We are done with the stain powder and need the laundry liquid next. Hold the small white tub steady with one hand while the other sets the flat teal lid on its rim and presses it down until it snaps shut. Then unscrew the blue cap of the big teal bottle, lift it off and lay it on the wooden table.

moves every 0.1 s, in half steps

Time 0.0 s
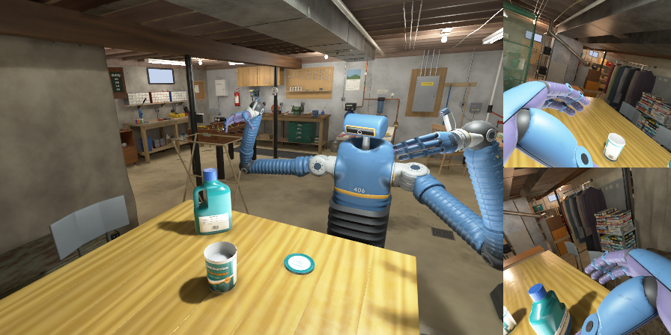C518 R484553587501549413400492494116t515473639i523611642m506611642r489611637e488638688 L611551440415538535547527584116t515527639i523389642m506389642r489388637e718651441

R500502496 L502504496
R501498494 L501500494
R503488499e497500492 L502490496e509476500
R504476502e497490488 L504476500e510464502
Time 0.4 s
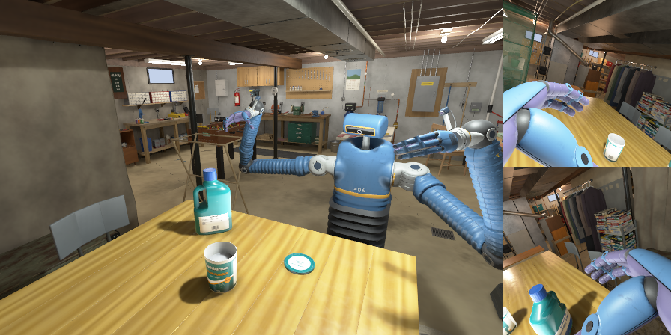C518 R483551587501549413400492494116t515473639i523611642m506611642r489611637e487637687 L610549440415538535547527584116t515527639i523389642m506389642r489388637e718650441

R504464500e497478488 L504462500e513450506
R504458497e498470490 L503458499e513444506
R502448496e499460493 L502452496500500500500e511438505
R501444494500500500500e498454495 L500450496e507436503
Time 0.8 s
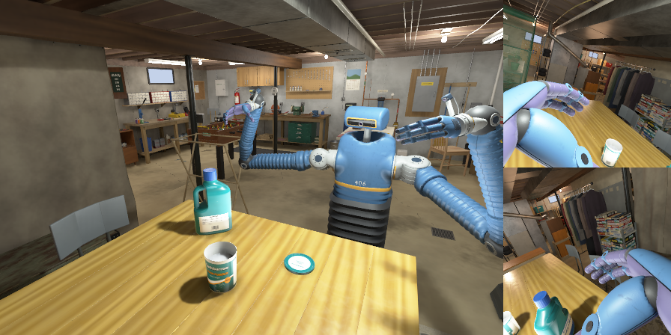C518 R484541588501549413400492494116t515473639i523611642m506611642r489611637e487629686 L611538441415538535547528584116t515527639i523389642m506389642r489388637e719640442

R499448493e500456496 L498450495e507438503
R499456493e501464494 L500458496e509442504
R500454496e499464493 L501458494e511444505
R500454496e499464493 L501458494e511444505
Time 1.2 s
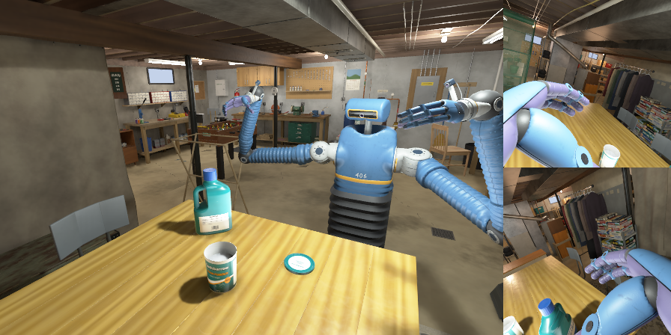C518 R484530588501549413400492494116t515473639i523611642m506611642r489611637e487618686 L611528441415538535547528584116t515527639i523389642m506389642r489388637e720629443

R501454494e499466493 L501458494e511444505
R501458494e498468490 L500460496e512446503
R501460494e498472490 L501464494e510450502
R501462494e500472491 L501466494e508452502
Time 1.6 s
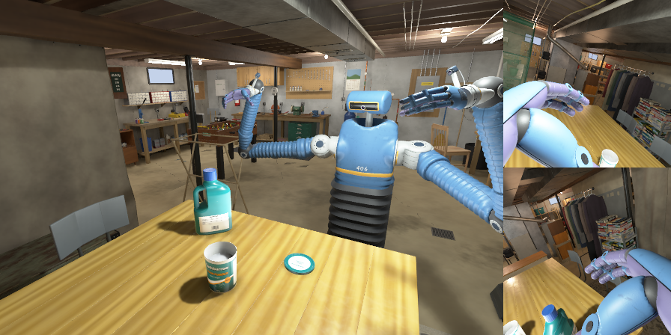C518 R484521587501549413400492495116t515473639i523611642m506611642r489611637e487609685 L611519441415538535547528584116t515527639i523389642m506389642r489388637e721619444

R501460494e499470493 L501462494e508450502
R501462494e498472490 L500464496e510452502
R501464494e497476488 L500468496e510454502
R501462494e497474488 L501468494e510454502
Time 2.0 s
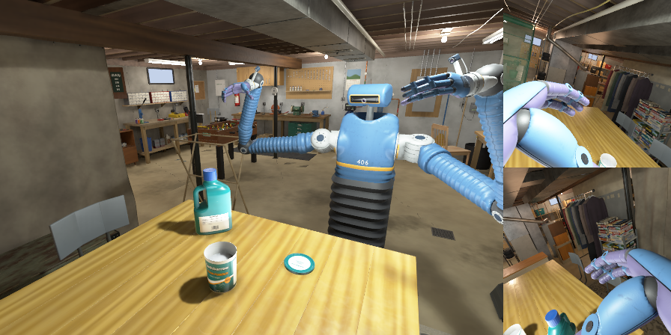C518 R484513587501549413400492495116t515473639i523611642m506611642r489611637e487601685 L611511441415538535547528584116t515527639i523389642m506389642r489388637e721611445

R501462494e497472488 L501466494e510452502
R501462494e497472488 L501462494e510450502
R501462494e497474483 L500464496e511450501
R500466496e496480480 L500470496e511456501
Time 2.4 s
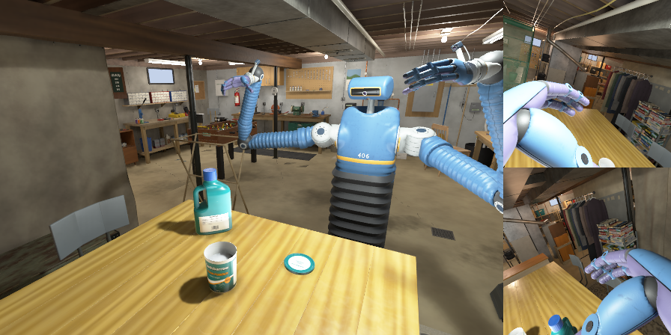C518 R484505587501549413400492495116t515473639i523611642m506611642r489611637e487593683 L611503440415538535547528584116t515527639i523389642m506389642r489388637e721602445

R501478494e496492476 L501480494e513466501
R501488494e497500479 L501490494
Re498506486
R501502494
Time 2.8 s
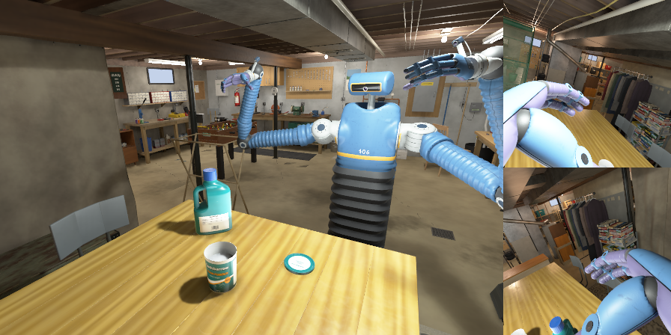C518 R483503587501549413400492495116t515473639i523611642m506611642r489611637e486591680 L610501440415538535547528584116t515527639i523389642m506389642r489388637e722599446

hold
hold
hold
R504506486504498502500
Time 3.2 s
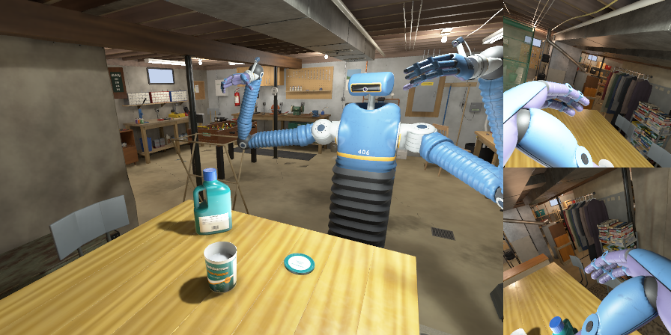C518 R484503587501549413400492494116t515473639i523611642m506611642r489612637e486591680 L611501440415538535547528584116t515527639i523389642m506389642r489388637e722599446

R509516476505496504500
R516532457506494507500
R522548438507490510500
R529566419512488512500
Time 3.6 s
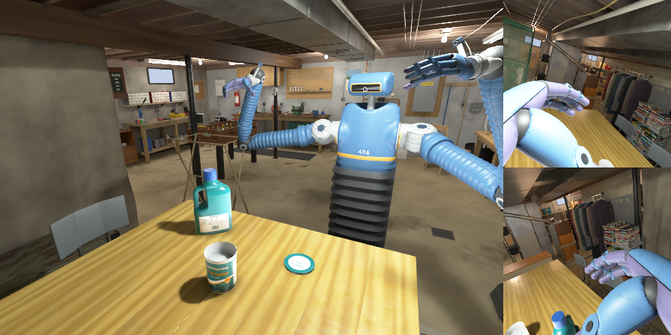C518 R487511578503553415402487488116t515473639i523611642m506611642r489612637e486594679 L611501440415538535547528584116t515527639i523389642m506389642r489388637e722599446

R535576406513484515500
R538582399515484516500
R541584398514484518500
R541584398514482518500
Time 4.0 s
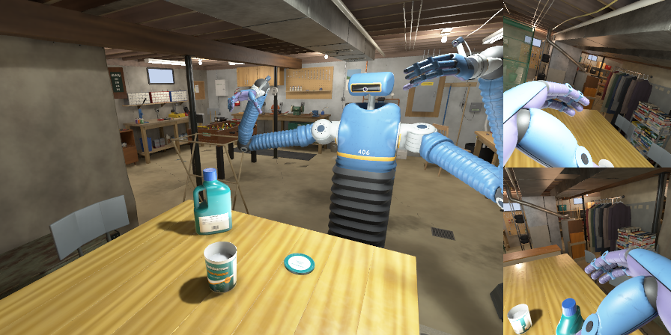C518 R495529558505563422406477476116t515473639i523611642m506611642r489612637e486595679 L610501440415538535547528584116t515527639i523389642m506389642r489388637e722599445

R541584398512482517500
R538580399513484515500e495484496
R538576399513484515500e491480487
R535570406511484514500e488502470
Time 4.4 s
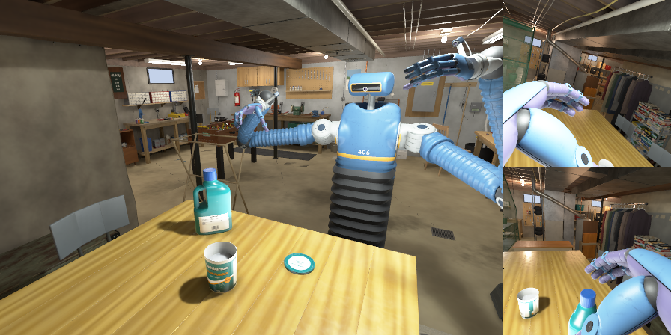C518 R502547539506571430412470462116t515473639i523611642m506611642r489612637e485589678 L611500440415538535547528584116t515527639i523389642m506389642r489388637e722599446

R533566414509486513500e487532443
R533570414509486513500
R534578408511486514500
R537584402513484515500
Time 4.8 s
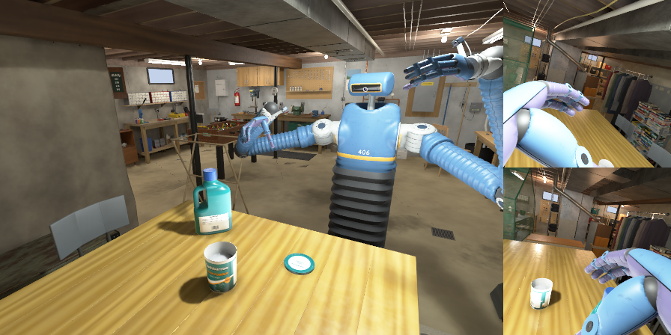C518 R510562522506577436420465451116t515473639i523611642m506611642r489612637e482600659 L610501440415539535547528584116t515527639i523389642m506389642r489388637e722599445

R540586400515484516500
R540586400514484518500
R540586400514484518500
R540588400514484518500
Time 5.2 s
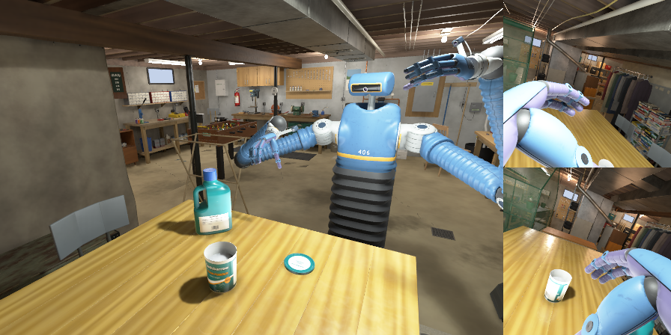C518 R518580502503584445432462438116t515473639i523611642m506611642r489612637e483612638 L611501440415538535547528584116t515527639i523389642m506389642r489388637e722599445

R540588400514484518500 L500504496
R540588400514484518500
R540588400512484517500
R541588398512482517500e530542421
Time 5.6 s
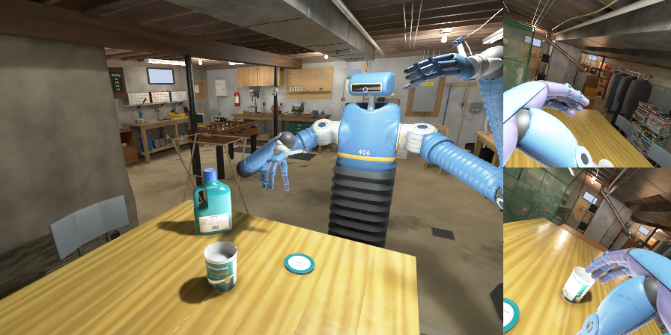C518 R526599482498589454445461427116t515473639i523611642m506611642r489612637e487621619 L611501440415538535547528584116t515527639i523389642m506389642r489388637e722599445

R540588400514482518500
R540588400514484518500
R539588401513484515500
R539584406513484515500
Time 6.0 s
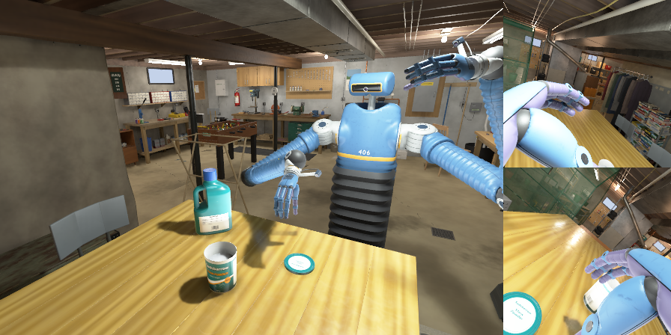C518 R534617462493593463459464416116t515473639i523611642m506611642r489612637e495629601 L611501440415538535547528584116t515527639i523389642m506389642r489388637e722599445

R533574419511486514500
R526560435508490512500
R514540456504494506500e510500474
R508524473503496504500
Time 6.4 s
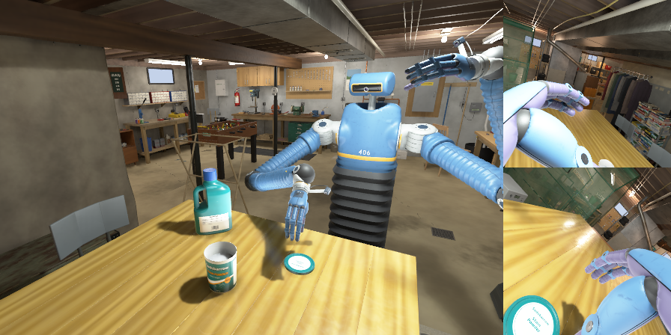C518 R539627450488594468467466412116t515473639i523611642m506611642r489612637e500631590 L611501440414538535547528584116t515527639i523389642m506389642r489388637e722599445

R501512487
hold
hold
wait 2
R496506498
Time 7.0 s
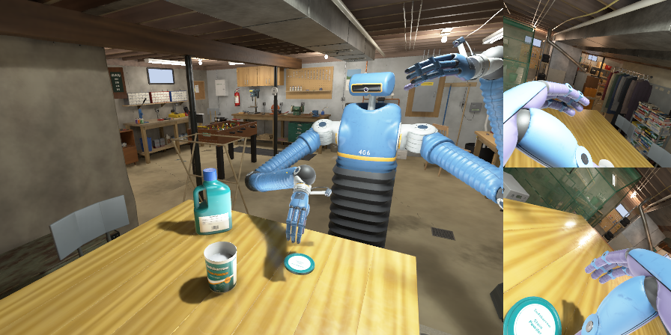C518 R539628449488594468468466412116t515473639i523611642m506611642r489612637e500631588 L611501440414538535547528584116t515527639i523389642m506389642r489388637e722599445

R495508497
hold
hold
R496504498
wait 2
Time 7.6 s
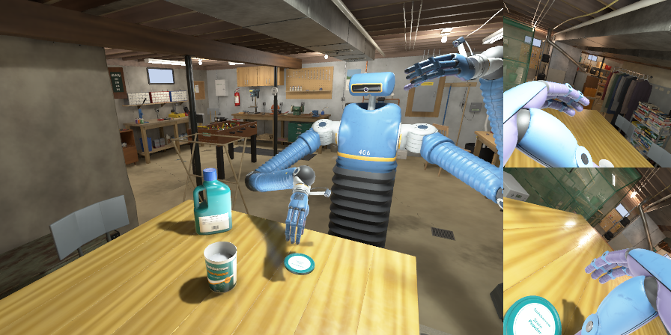C518 R539629449488594468468466412116t515473639i523611642m506611642r489612637e500631589 L611501440414538535547528584116t515527639i523389642m506389642r489388637e722599445

R497508496503500499500
R497516492508500497500
R497530488514500493500
R499542484521500492500
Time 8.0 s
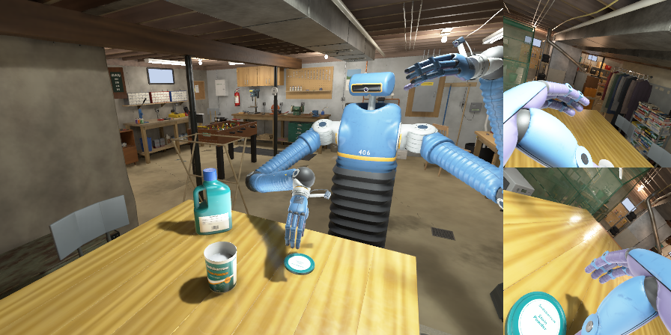C518 R539633448490596475467473410116t515473639i523611642m506611642r489612637e501631587 L611501440414538535547528584116t515527639i523389642m506389642r489388637e722599445

R497556479528500491500
R496562476532500488500
R497564479529500489500
R497562483522500490500
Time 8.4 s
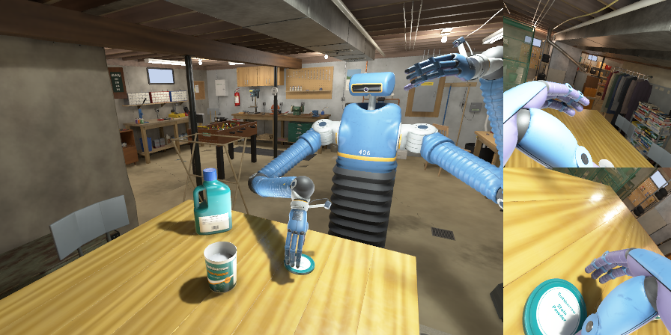C518 R539645445498600496466495406116t515473639i523611642m506611642r489612637e505631579 L611501440414538535547528584116t515527639i523389642m506389642r489388637e722599445

R498554490511500494500
R497542496e498504510
R496530498e493502515
R496520498
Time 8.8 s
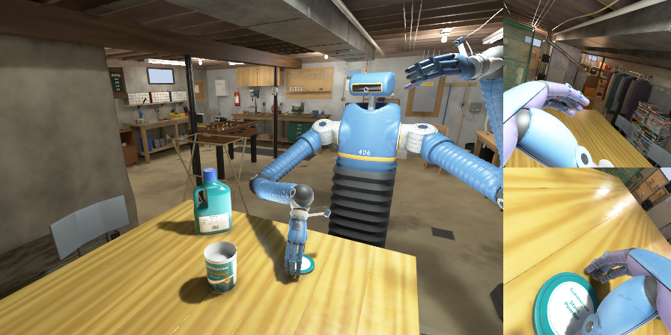C518 R539652444499600499466499406116t515473639i523611642m506611642r489612637e506632578 L611501440414538535547528584116t515527639i523389642m506389642r489388637e722598445

R496514498500500500500
hold
R496506498
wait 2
R498502499t500503501i500497500m500496500r500497500
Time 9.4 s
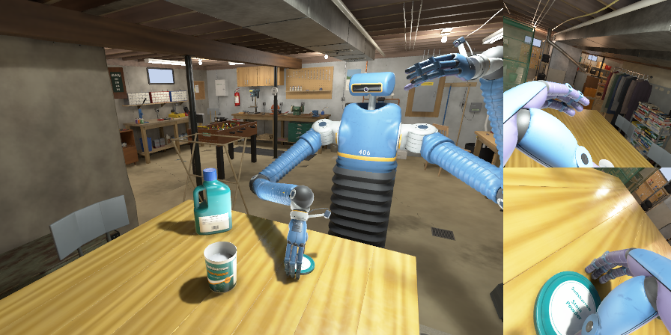C518 R539653444499600499466498406116t515473639i523611642m506611642r489611637e507633578 L611501440414538535547528584116t515527639i523389642m506389642r489388637e722599445

Rt500506502i500493500m500493500r500493500
R496500498t500509502i500490500m500490500r500490500
Rt500508501i500495500m500495500r500495500
Rt500504500i500495500m500495500r500495500
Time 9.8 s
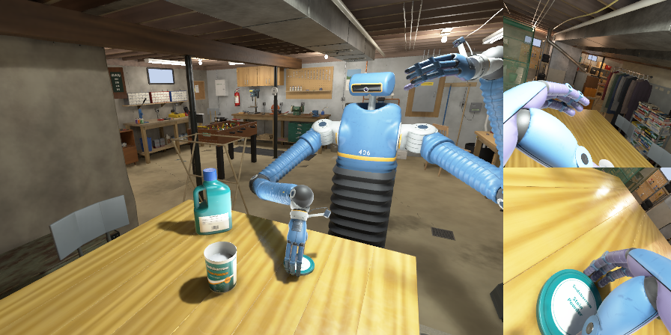C518 R539653444499600499466499406107t515482641i523603642m506603642r490602637e506632578 L611501440414538535547528584116t515527639i523389642m506389642r489388637e722599445

Rt500505502i500497501m500498501r500495500
Rt500509503i500494501m500496500
Rt500516504i500492501m500496500
Rm500495500
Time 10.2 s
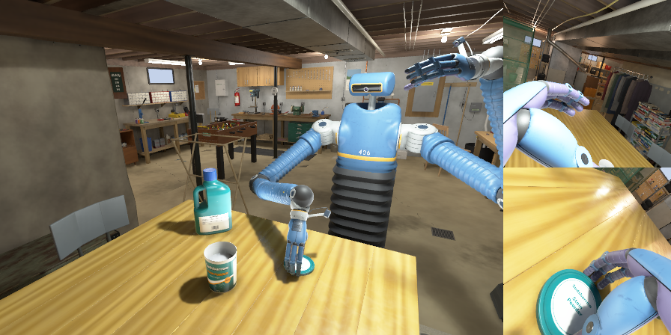C518 R539653444499600499466499406106t515482642i523602642m506603642r490598637e506632578 L611501440414538535547528584116t515527639i523389642m506389642r489388637e722599445

R498498499t500521504i499487501m500492500 L493506497
R498490499t501527504i499483501m500490500 L485514495503500499500
R496472498t501528504 L470528493
R493454497m500489500 L455546488503500499500
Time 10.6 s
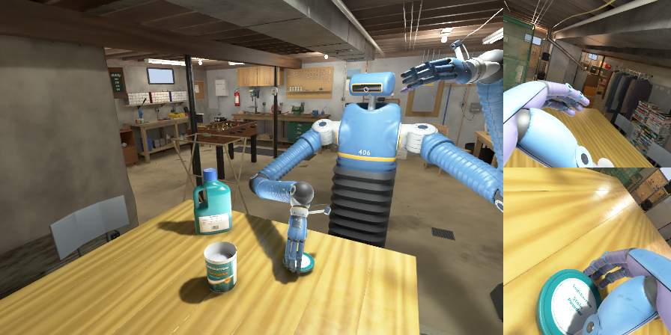C518 R539648445499600499466499406105t514483642i523602642m506603642r490598637e506631577 L607504439415538535547526584116t515527639i523389642m506389642r489388637e721600446

R485442493499504502500t502527504i499482501 L437564484504500497500
R472436489499508502500 L422580479504500495500
R454430485496514503500 L411590478504500495500
R435422479496520503500 L409594478504498495500
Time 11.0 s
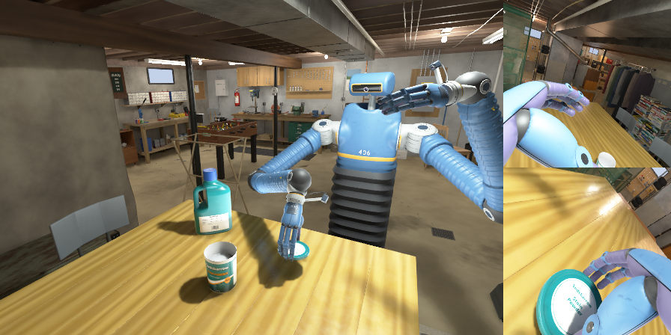C518 R532633442497600497459496409104t514483642i523602642m506603642r490598637e505625574 L592521435416539537548523585116t515527639i523389642m506389642r489388637e715608448

R421420474496526505500e483446485 L409594478504498495500
R412420472495528506500 L409594478504500497500
R406428470492530507500 L407596477505500498500
R401436467492532507500 L409596478506498496500
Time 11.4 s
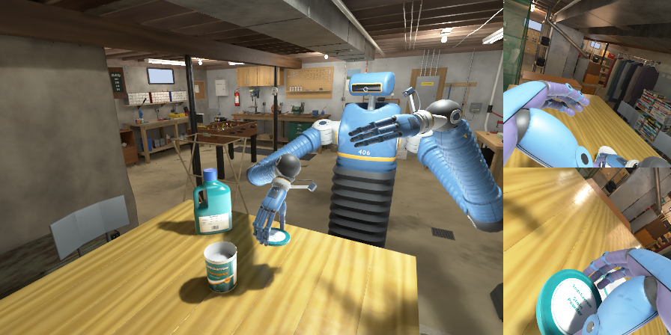C518 R513617437493600494441491420104t514483642i523602642m506603642r490598637e503615569 L573540431417540538548518586116t515527639i523389642m506389642r489388637e706617451

R395448464492534507500 L410596476506498496500
R392460463492534507500 L410596476504498495500
R390478462491536509500t503527504i498483501m499489500e497460483 L410598476504498495500
R388494461491536509500 L409596478504500495500
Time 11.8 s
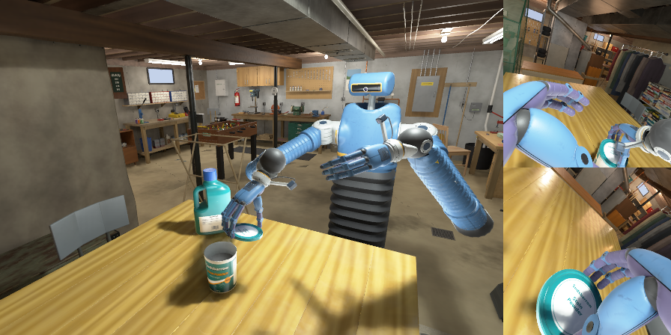C518 R490609429486599491423484438104t515483642i523602642m506603642r490598637e504606562 L554560427418541539548514587116t515527639i523389642m506389642r489388637e696625455

R398510464492534507500 L410594476505500498500
R415520469494528508500 L410596476505498498500
R436520477495520506500 L412596475504498495500
R459516483496514505500 L412594477504498495500
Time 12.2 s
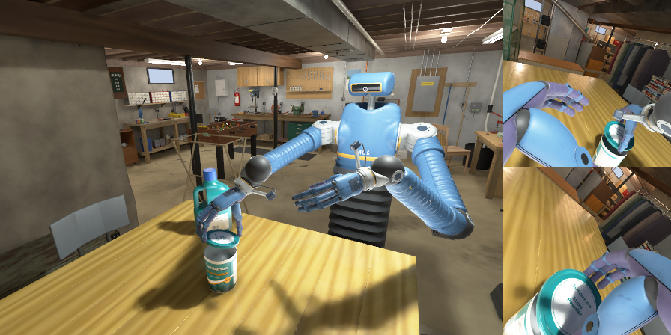C518 R474611424481598491414479453104t516483642i522602642m505603642r490598637e507603557 L536579422419542541549509587116t515527639i523389642m506389642r489388637e684629460

R478512490 L412594477504498497500
R492508494 L412596477505498498500e450510521
L412596475504498495500
Rt500526504 L412594475504498495500
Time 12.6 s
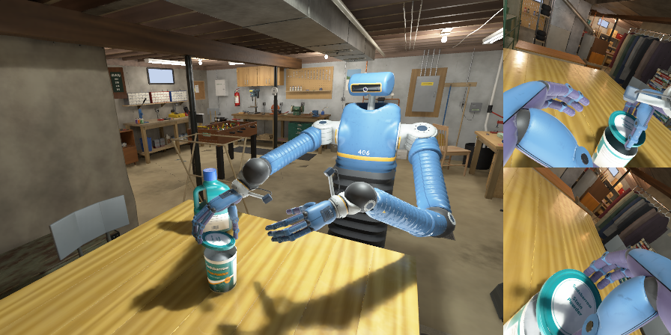C518 R472612424480598490413478455104t516483642i522602642m505603642r490598637e507603556 L517598418420543542549505587116t515527639i523389642m506389642r489388637e671631465

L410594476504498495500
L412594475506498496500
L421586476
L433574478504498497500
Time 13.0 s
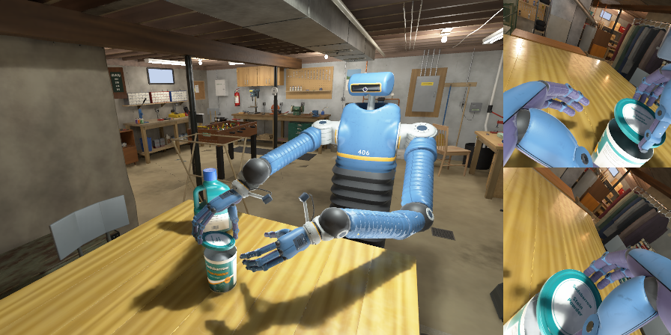C518 R472612424480598490413478455104t515483642i522602642m505603642r490598637e508603556 L500617415421543543549501587116t515527639i523389642m506389642r489388637e655628471

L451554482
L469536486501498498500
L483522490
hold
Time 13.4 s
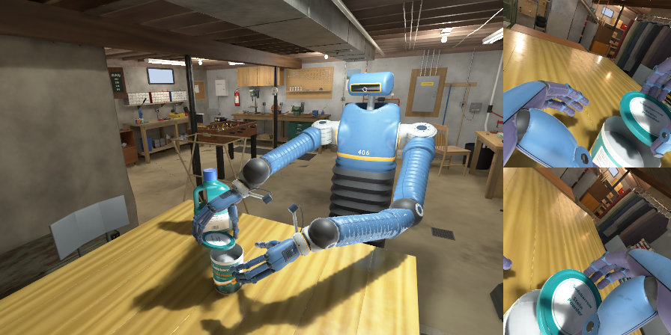C518 R472612424480597490413478455104t515483642i522602642m505603642r490598637e508603556 L494623413421544543548500588116t515527639i523389642m506389642r489388637e647625474

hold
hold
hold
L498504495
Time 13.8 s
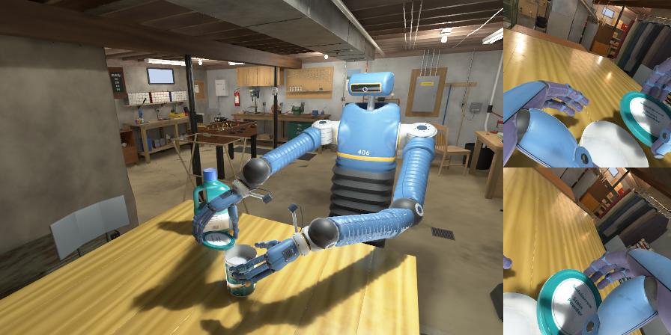C518 R472612424480597490413478455104t515483642i522602642m505603642r490598637e508603556 L494623413421544543548500588116t515527639i523389642m506389642r489388637e647625474

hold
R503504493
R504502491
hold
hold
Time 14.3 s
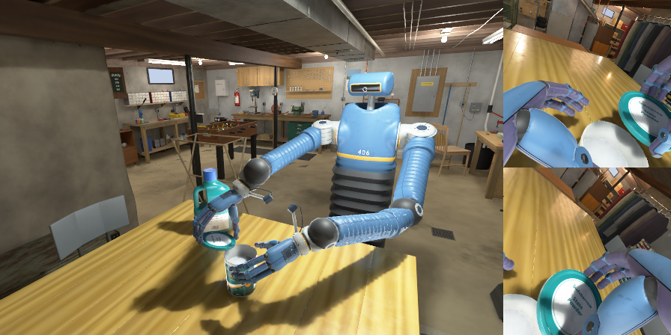C518 R472612423480598490413478455104t515483642i522602642m505603642r490598637e508602555 L494623413421544543548500588116t515527639i523389642m506389642r489388637e647625474

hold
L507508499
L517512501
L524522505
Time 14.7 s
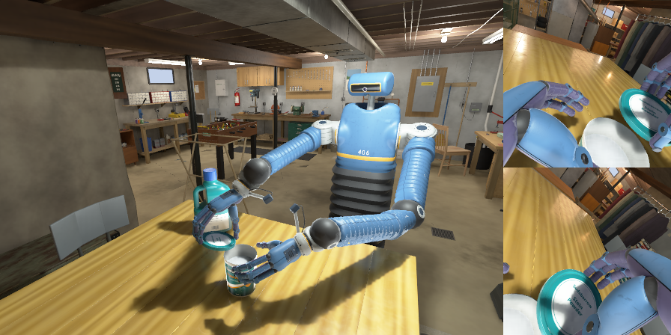C518 R472612423480598490413478455104t515483642i522602642m505603642r490598637e508602555 L496624414421544543548500588116t515527639i523389642m506389642r489388637e649627474

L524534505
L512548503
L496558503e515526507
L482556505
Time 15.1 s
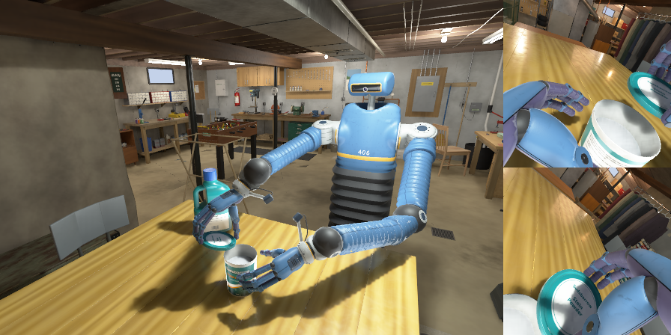C518 R472612423480597490413478455104t515483642i522602642m505603642r490598637e508602555 L498633415421544543548500588116t515527639i523389642m506389642r489388637e652632475

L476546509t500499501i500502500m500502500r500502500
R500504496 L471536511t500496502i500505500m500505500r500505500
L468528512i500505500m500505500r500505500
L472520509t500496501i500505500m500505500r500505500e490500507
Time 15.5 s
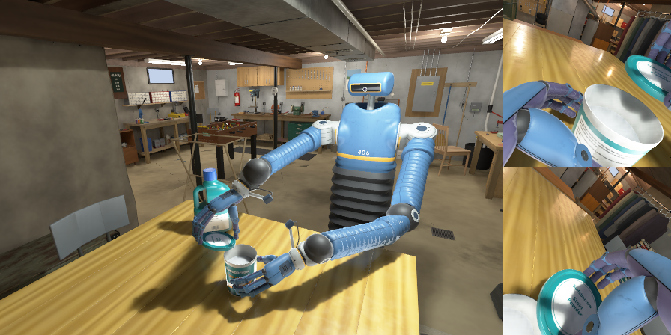C518 R472612423480598490413478455104t515483642i522602642m505603642r490598637e508602555 L492640419421544543548500588114t515523640i523394642m506394642r490393637e648633479

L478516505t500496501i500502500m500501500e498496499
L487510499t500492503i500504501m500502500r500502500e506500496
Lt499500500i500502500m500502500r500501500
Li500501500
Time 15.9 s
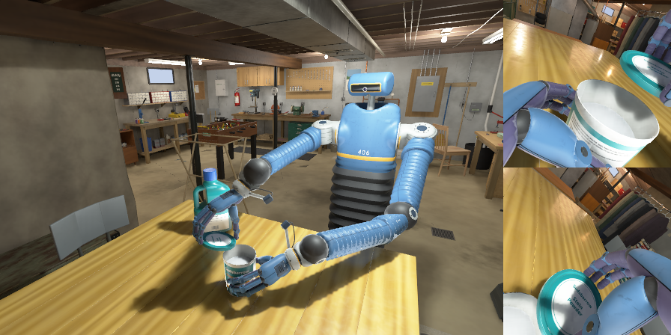C518 R472612423480597490413478455104t515483642i522602642m505603642r490598637e508602555 L489641420421544543548500588107t515520641i523398642m506397642r490396637e646631479

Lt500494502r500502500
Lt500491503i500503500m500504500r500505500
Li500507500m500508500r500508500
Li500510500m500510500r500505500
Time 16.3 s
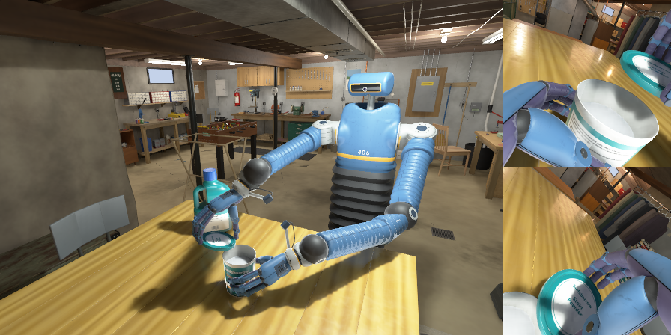C518 R472612423480598490413478455104t515483642i522602642m505603642r490598637e508602555 L489641420421544543548500588097t515513643i523401642m506402642r490403637e646631479

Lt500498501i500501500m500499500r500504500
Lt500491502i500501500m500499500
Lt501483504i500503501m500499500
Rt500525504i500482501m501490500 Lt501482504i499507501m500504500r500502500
